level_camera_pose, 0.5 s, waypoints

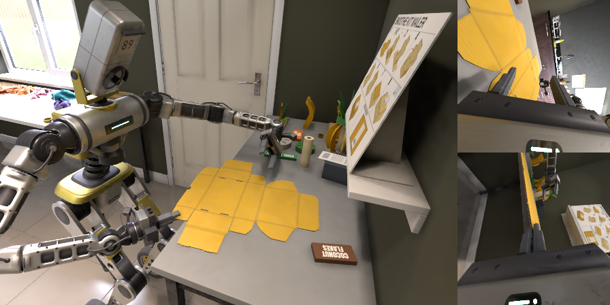R -162 585 653, 83 0 56, 0 -100 0, 2. L 155 486 866, -30 24 -92, -51 -86 -6, 70. Base. Camera 1407, 1 47 88, 100 -2 0
R460646413583500556500400500002 L539622466470524408449414494070 B500500500

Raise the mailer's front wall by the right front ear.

R455646412583500556500400500000
